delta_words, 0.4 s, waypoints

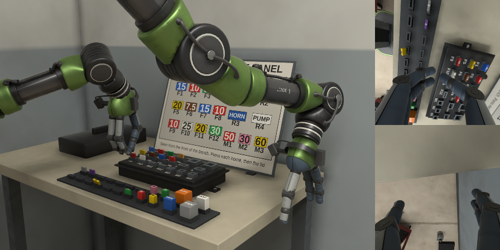R 239 371 844, 0 100 0, 66 0 75, 126, tips 0 -75 146, 12 74 147, -12 74 147. L -156 285 1026, 5 100 5, 52 -7 85, 8, tips 0 13 145, 12 -12 146, -12 -12 146. Base. Camera 376, 0 22 98, 100 1 0

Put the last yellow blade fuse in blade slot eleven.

R right 0 tipaway 0 L left 54 down 4 near 50 tipaway 6 ccw 17 tipright 6 close 1t500498500i500502500m500502500 B500500500
